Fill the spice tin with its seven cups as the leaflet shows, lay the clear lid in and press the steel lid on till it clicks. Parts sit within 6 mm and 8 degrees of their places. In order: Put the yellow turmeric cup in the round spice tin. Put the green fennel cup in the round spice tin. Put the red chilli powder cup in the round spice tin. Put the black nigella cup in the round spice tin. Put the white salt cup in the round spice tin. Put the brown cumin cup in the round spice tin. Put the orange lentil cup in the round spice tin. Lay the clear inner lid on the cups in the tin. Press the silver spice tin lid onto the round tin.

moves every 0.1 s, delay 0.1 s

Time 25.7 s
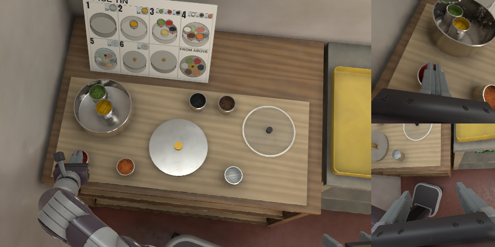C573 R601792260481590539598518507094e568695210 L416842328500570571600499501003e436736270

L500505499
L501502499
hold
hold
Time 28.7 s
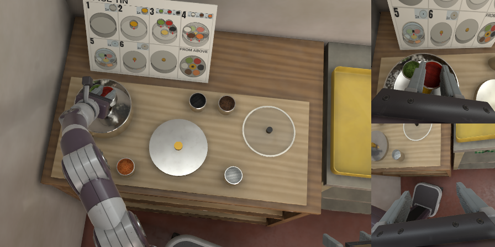C573 R601792260481590539598518507094e567695210 L441825377525571566594500465032e446733295

L504499508501501500500
hold
hold
L500499499
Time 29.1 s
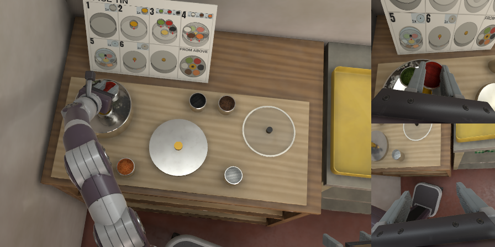C573 R601792260481590539598518507094e567695210 L442826380526571566593500463032e446735297

hold
hold
hold
L502502500
L503507501
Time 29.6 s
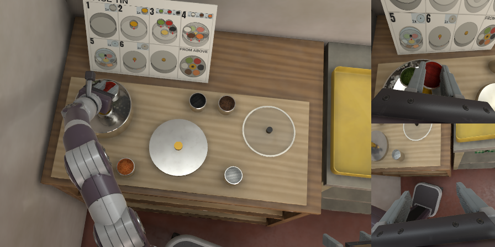C573 R601792260481590539598518507094e568695210 L442826381526570566593500463032e446736297

L505510504
L507511505
L507510505
L505508503
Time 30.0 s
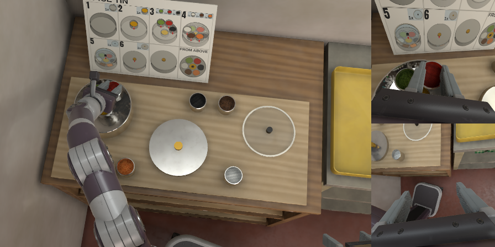C573 R601792260481590539598518507094e567695210 L444831383526571566593500463032e447739300

L502511501
L500514500
L500515499
L498514499
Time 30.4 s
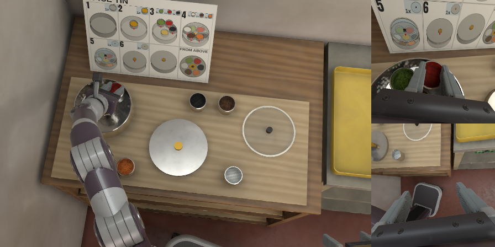C573 R601792260481590539598518507094e567695210 L445837383526571566593500463032e447744302

L498512499
L498510499
L499508499
L499504499
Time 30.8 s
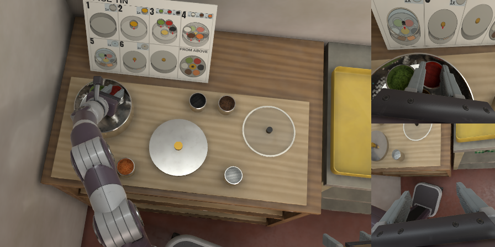C573 R601792260481590539598518507094e568695210 L444843383526571566593500463032e446749303

L500501499
L500500499
hold
hold
L500500499500500500496
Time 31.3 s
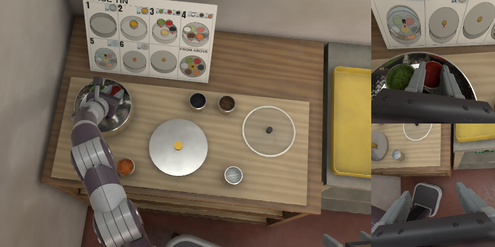C573 R601792260481590539598518507094e568695210 L444844384526570566593500463032e446750303

L500499499
hold
L501498499
L501496498
L501492498
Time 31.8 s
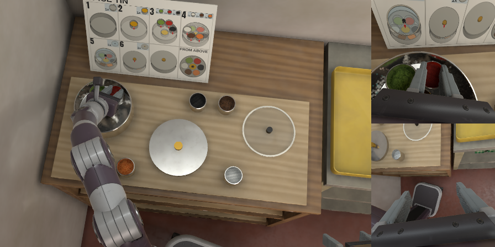C573 R601792260481590539598518507094e568695210 L444844384526571566593500463028e446750303

L500485499
L501476499
L507474498500502500479
L517478497499504501500
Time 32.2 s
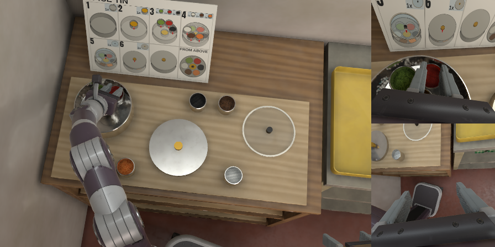C573 R601792260481590539598518507094e568695210 L444838383526571566593500463028e446745302

L530483496498507501500
L542489495498510500500
L549494494498512501500
L552498494498513501500
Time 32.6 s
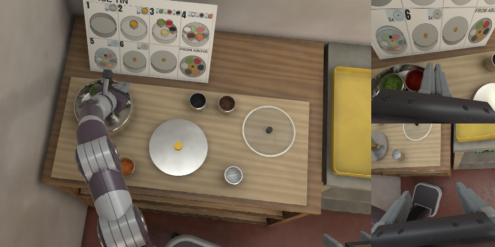C573 R601792260481590539598518507094e567695210 L456831382531572562589500454005e452738301

L552501493498514501500
L552503493498514501500
L550504493498513501500
L547505493498512501500
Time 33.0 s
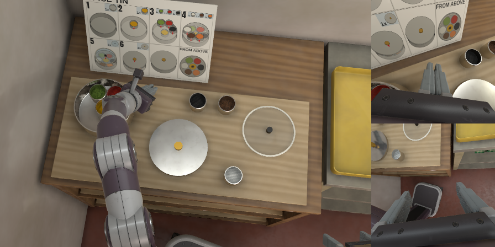C573 R601792260481590539598518507094e567695210 L479831379541575552578501438005e462736303

L540506494499511500500
L531506495499509500500
L522504496499506500500
L514502497500504500500
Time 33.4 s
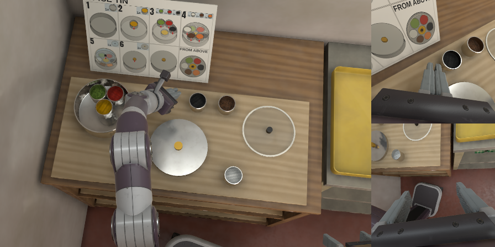C573 R601792260481590539598518507094e567695210 L496834377548576543567500426005e470738305

L507501498
L502499499
hold
hold
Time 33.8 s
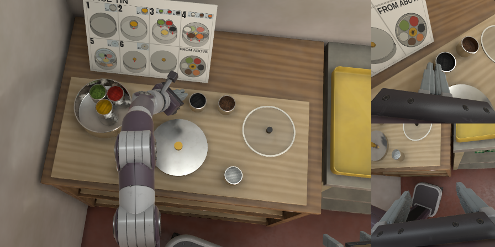C573 R601792260481590539598518507094e567695210 L500835376549577542565500424005e472739306

hold
L504500499
L510501499
L519504500
L526508500500501500500
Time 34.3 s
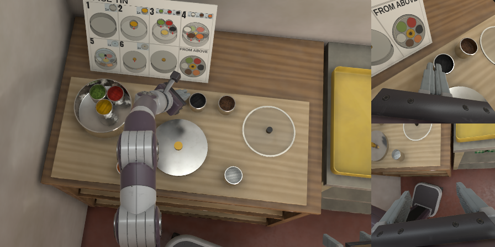C573 R601792260481590539598518507094e567695210 L503836376549577542565500424005e473739306

L525512500
L520515499
L511516499
L504514499
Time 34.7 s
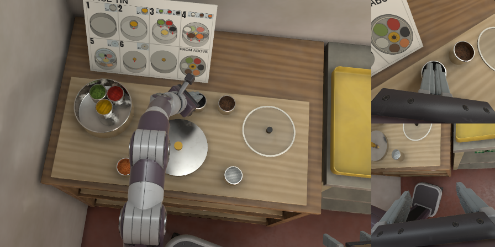C573 R601792260481590539598518507094e567695210 L513842376549577541564500423005e479744308

L500510499
L499506499
hold
hold
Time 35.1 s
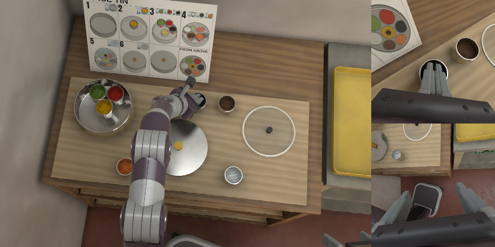C573 R601792260481590539598518507094e567695210 L514846376549577541564500423005e479748309

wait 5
L501499498
L501499498500500500524
L501499498
hold
